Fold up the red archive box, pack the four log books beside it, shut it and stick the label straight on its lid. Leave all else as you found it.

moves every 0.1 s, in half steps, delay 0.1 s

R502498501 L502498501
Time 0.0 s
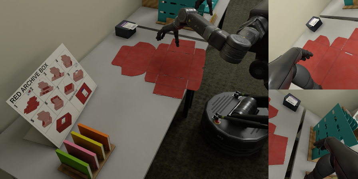C544 R610665603500600500428500570096t515488623i521606624m504606625r487607622l472604602e679616647 L548675530500600500572500430096t515512623i521394624m504394625r487393622l472396602e603632445

B499502501
B497508503
B493516507
B489525511
B485532514
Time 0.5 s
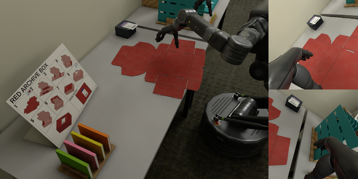C544 R607666598500600500427501569096t515488623i521606624m504606625r487607622l472604602e677616644 L546675524500600500573500431096t515512623i521394624m504394625r487393622l472396602e603632441

B482540517
B479546520
R503498499 B477551523
L503498499 B474555525
B473559526
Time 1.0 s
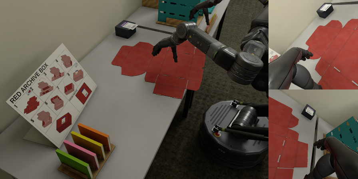C544 R595665567500600500423500563096t515488623i521606624m504606625r487607622l472604602e662616620 L539675489500600500577500437096t515512623i521394624m504394625r487393622l472396602e602632412

B471562527
B471562528
B471563528
B472561527
B472560526
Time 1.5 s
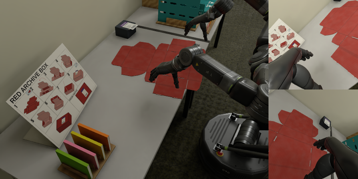C544 R582665522500600500417500555096t515488623i521606624m504606625r487607622l472604602e644616582 L534675439500600500583500445096t515512623i521394624m504394625r487393622l472396602e604632370

L503496503 B473557525
B476553524
B478548522
B481541518
B484535515
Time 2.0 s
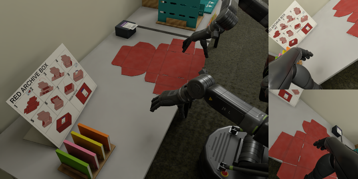C544 R575665483500600500412500548096t515488623i521606624m504606625r487607622l472604602e631616547 L534675396500600500588500452096t515512623i521394624m504394625r487393622l472396602e610632332

B488527512
B491520509
B495511505
hold
hold
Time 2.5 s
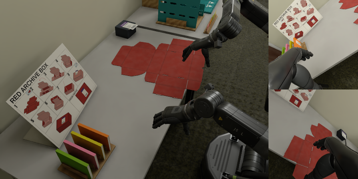C544 R573665467500600500411500545096t515488623i521606624m504606625r487607622l472604602e626616531 L535675379500600501589500455096t515512623i521394624m504394625r487393622l472396602e613632314

hold
hold
hold
hold
hold
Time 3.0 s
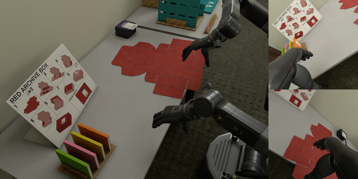C544 R573665468500600500411500545096t515488623i521606624m504606625r487607622l472604602e625616531 L535675379500600500589500455096t515512623i521394624m504394625r487393622l472396602e614632315

hold
hold
hold
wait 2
R503500499496500498500
R507504494493502497500
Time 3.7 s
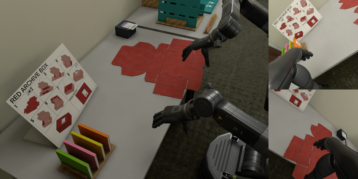C544 R573665468500600500411500545096t515488623i521606624m504606625r487607622l472604602e625616531 L535675380500600500589500455096t515512623i521394624m504394625r487393622l472396602e614632315

R510508487484506496500e497506501
R511512479477510493500e496506498
R514512471468512489500e498512506
R519514465461516484500e497516507
R522512457454520481500e498518510
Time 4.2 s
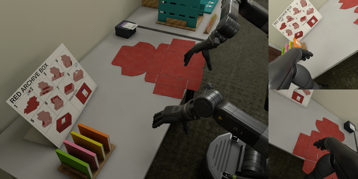C544 R575668462506598482414515549096t515488623i521606624m504606625r487607622l472604602e625618532 L535675380500600500589500455096t515512623i521394624m504394625r487393622l472396602e613632315

R525510450449524477500e498518510
R528506442443530470500e495524511
R528496436438536466500e494530510
R527488433432542459500e495534513
R525476435428546453500e498536516
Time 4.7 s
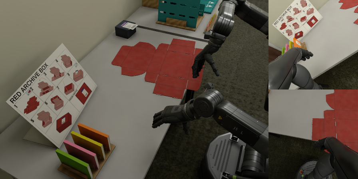C544 R581669446517576437436557552096t515488623i521606624m504606625r487607622l472604602e624623534 L535675380500600500589500455096t515512623i521394624m504394625r487393622l472396602e614632315

R520462435426552444500e501536520
R514448439423558434500e499544519
R505434446421560424500e501546520
R491422459421562413500e502548520
R476414475418564404500e503550519
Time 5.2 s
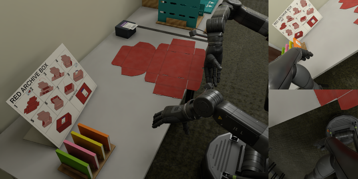C544 R584656430501516401499599516096t515488623i521606624m504606625r487607622l472604602e624632539 L535675380500600500589500455096t515512623i521394624m504394625r487393622l472396602e614632315

R461412490419564393500e505554519
R445414512419562382500e507554520
R431420532417556375500e509554519
R419434551416552368500
R409450569414548363500
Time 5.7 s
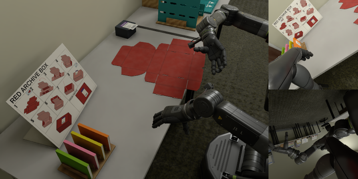C544 R568634431442479421566544440096t515488623i521606624m504606625r487607622l472604602e626644544 L535675380500600500589500455096t515512623i521394624m504394625r487393622l472396602e613632315

R402472585410542357500
R399496599404538355500
R399520608400532355500
R409544612396530358500
R423558609398526365500
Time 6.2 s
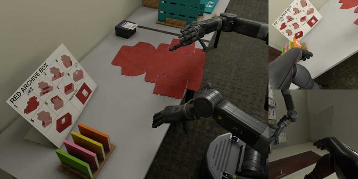C544 R543634455419523447518423439096t515488623i521606624m504606625r487607622l472604602e630657548 L535675380500600500589500455096t515512623i521394624m504394625r487393622l472396602e614632315

R444554589408524382500
R467534569430524406500e512522507
R482520570462530428500e511508509
R481520609493540448500e521500517
R481528657519548460500e531496526
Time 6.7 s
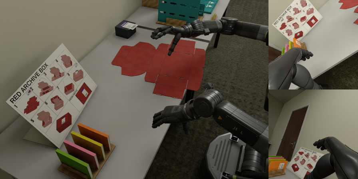C544 R532645475438552441437422497096t515488623i521606624m504606625r487607622l472604602e634664551 L535675380500600500589500455096t515512623i521394624m504394625r487393622l472396602e614632315

R489536686530550463500e537496530
R507538687533546462500e537496530
R528538678532540459500e537496526
R547536664530534458500e538496524
R561532651526528459500e538494524
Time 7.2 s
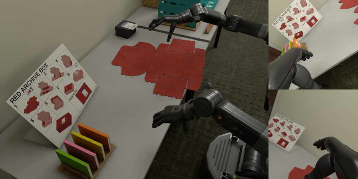C544 R533656519446581480416446509096t515488623i521606624m504606625r487607622l472604602e643664558 L535675380500600500589500455096t515512623i521394624m504394625r487393622l472396602e614632315

R573532634522522457500e534496523
R580530621518518457500e533496520
R584532610513514458500e534498518
R588536601507514457500e534500516
R591544594502514458500e535504514
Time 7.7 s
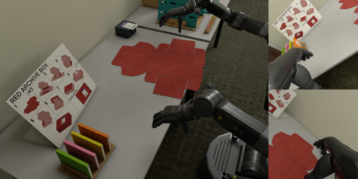C544 R553665551476597500405476518096t515488623i521606624m504606625r487607622l472604602e653663563 L535675380500600500589500455096t515512623i521394624m504394625r487393622l472396602e614632315

R591544585497512460500e536506513
R588544575496510464500e534508512
R582536564494508467500e530506510
R575530550494508472500e525504508
R564520539495506476500e521502507
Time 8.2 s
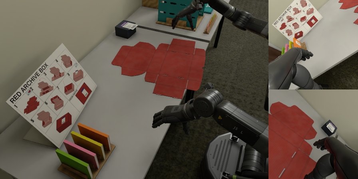C544 R575676569507600497404507527096t515488623i521606624m504606625r487607622l472604602e661665567 L535675380500600500589500455096t515512623i521394624m504394625r487393622l472396602e614632315

R551516528495504481500e516502504
R537510520497502486500e509502504
R525506513497502490500
R515502506
hold
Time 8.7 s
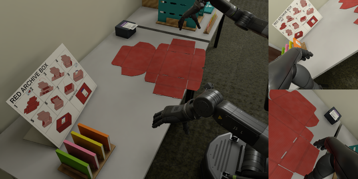C544 R585679575520598494407521529096t515488623i521606624m504606625r487607622l472604602e665666568 L535675380500600500589500455096t515512623i521394624m504394625r487393622l472396602e614632315

hold
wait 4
R503496499
hold
hold
hold
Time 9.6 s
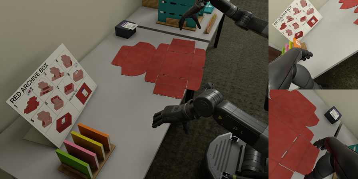C544 R585679575520598494407521529096t515488623i521606624m504606625r487607622l472604602e666666568 L535675380500600500589500455096t515512623i521394624m504394625r487393622l472396602e614632315

hold
L501498503
L501502507503498497500
L499510513509496495500e487516501
L497518523512496492500e478532500
L495522533515496489500e469544502
L494526545517496485500e458550508
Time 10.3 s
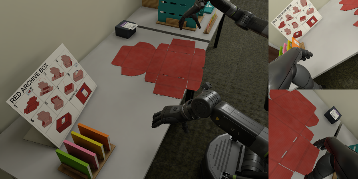C544 R585679575520598494407521529096t515488623i521606624m504606625r487607622l472604602e666665568 L535677382503600505590499457096t515512623i521394624m504394625r487393622l472396602e611635315

L493530558518494482500e449554514
L496530574519494480500e436556524
L497528587517496479500
R504498502 L499526601515498478500e419556545
L505524614514500477500e416550556
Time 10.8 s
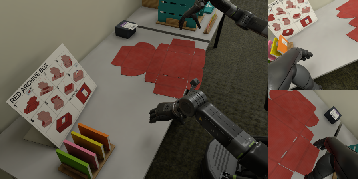C544 R585679575520598494407521529096t515488623i521606624m504606625r487607622l472604602e666665568 L534684398518596520591491460096t515512623i521394624m504394625r487393622l472396602e598649319

L508514627512502477500e410540571
L517510632505502478500e410530582
L522502637499504480500e409516595
L530496638495504485500e414500603
L536490634489504489500e419486612
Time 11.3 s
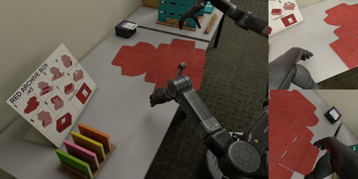C544 R585679575520598494407521529096t515488623i521606624m504606625r487607622l472604602e666665568 L537688429537589526588477458096t515512623i521394624m504394625r487393622l472396602e576658337

L540484629485504494500e430472618
L542482619483504499500e441460618
L544480609481502505500e453450619
L544482594479500509500e465446611
L539478583479498513500e477440607
